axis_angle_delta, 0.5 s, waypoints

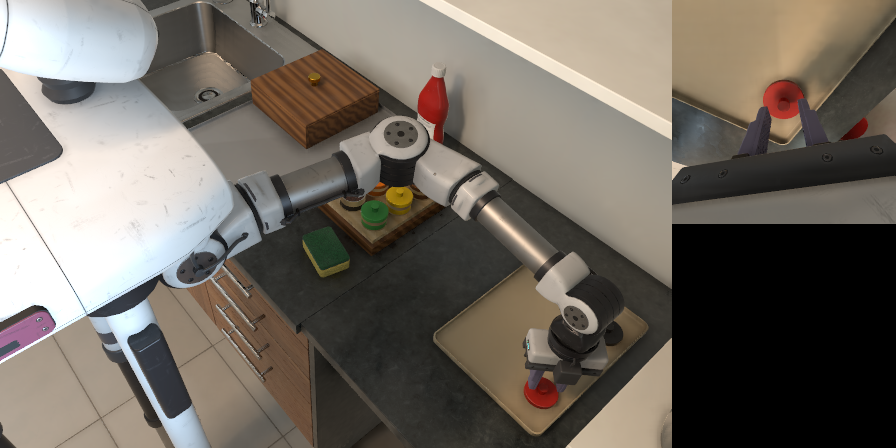R 619 -442 46, 0 0 -100, 70 -72 0, 34. Base. Camera 52 -574 951, 43 51 -75, 77 -63 1

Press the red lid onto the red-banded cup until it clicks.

position: 0.0 0.0 -1.8; rotation: 0.91 -0.25 0.33 0.2; gripper: 0.0
base: 0.0 0.0 0.0
